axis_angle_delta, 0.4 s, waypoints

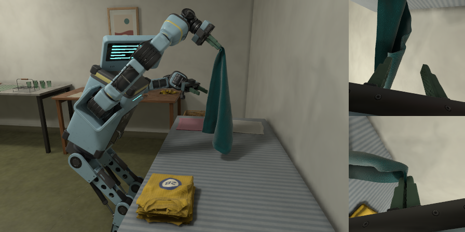R 611 -89 1365, 75 -24 -62, 59 -18 78, 3. L 531 92 1105, 74 -64 -22, 65 76 1, 56. Base. Camera 609 -1327 1388, -16 94 -29, 99 16 -1

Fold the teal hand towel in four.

right position: 1.3 -0.2 -0.7; rotation: 0.00 -0.13 -0.99 4.2; gripper: 0.0
left position: 1.0 -2.1 0.2; rotation: -0.02 -0.03 1.00 9.7
base: 0.0 0.0 0.0
